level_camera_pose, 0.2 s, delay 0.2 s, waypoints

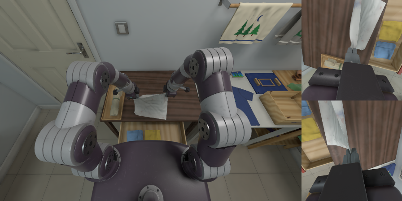R 113 658 470, -10 96 26, 0 -26 97, 5. L -95 662 456, 22 95 24, -1 25 -97, 2. Base. Head 0 57. Camera 1637, 0 84 54, 100 0 0
R528665367490596526500474597005 L476665364522595524499525403002 B500500500 E500500

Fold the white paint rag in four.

R528667373490597523500477597000 L476669368522595524500524403002 E505500
